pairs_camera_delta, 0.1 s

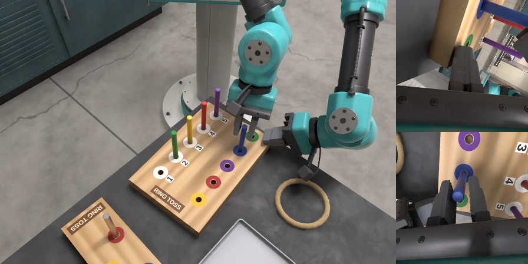R 105 -7 745, -12 83 55, -94 -26 20, 20. L 173 12 804, -83 9 55, -47 -65 -60, 0. Camera 691, 0 -61 -80

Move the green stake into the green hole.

R: position x=+0 y=-2 z=-2 grip=+12 | L: position x=+0 y=+4 z=+6 rotation rx=-0.3 ry=+0.4 rz=-0.5 grip=+1
